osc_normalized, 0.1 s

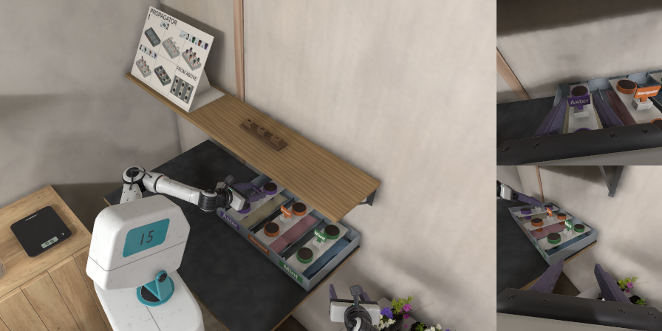R 565 -253 1017, 52 63 -57, 77 -64 0, 76. L 610 277 993, 90 13 -43, 14 -99 0, 64. Base. Camera -77 -660 2153, 43 61 -66, 82 -57 -1

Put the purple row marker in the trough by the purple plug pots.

[0.000, 0.000, 0.000, 0.000, 0.000, 0.000, -0.18, 0.000, 0.000, 0.000, 0.000, 0.000, 0.000, 0.00, 0.000, 0.000, 0.000]
